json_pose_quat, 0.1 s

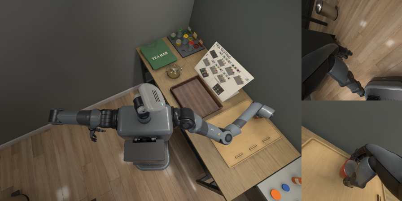R 171 -881 904, -2 1 -100, 29 -96 -1, 51, tips 16 12 123, 27 80 124, 6 80 124, -13 40 59. L 97 472 683, -15 -50 -85, 44 -80 40, 96, tips 17 13 122, 29 -106 123, 6 -107 125, -18 -107 121. Base. Camera -169 -54 2000, 41 3 -91, -2 -100 -4
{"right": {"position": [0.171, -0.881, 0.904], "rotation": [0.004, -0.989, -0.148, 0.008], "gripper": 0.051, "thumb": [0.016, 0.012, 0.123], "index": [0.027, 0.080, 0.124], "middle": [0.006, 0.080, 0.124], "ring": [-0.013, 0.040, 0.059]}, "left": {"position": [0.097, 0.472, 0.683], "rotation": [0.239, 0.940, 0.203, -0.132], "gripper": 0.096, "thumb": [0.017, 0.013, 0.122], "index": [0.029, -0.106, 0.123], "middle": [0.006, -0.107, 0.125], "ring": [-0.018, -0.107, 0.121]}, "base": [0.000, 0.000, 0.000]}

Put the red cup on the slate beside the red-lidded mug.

{"right": {"position": [0.170, -0.878, 0.924], "gripper": 0.036, "thumb": [0.017, 0.027, 0.122], "index": [0.026, 0.072, 0.124], "middle": [0.006, 0.071, 0.122], "ring": [-0.013, 0.041, 0.058]}}
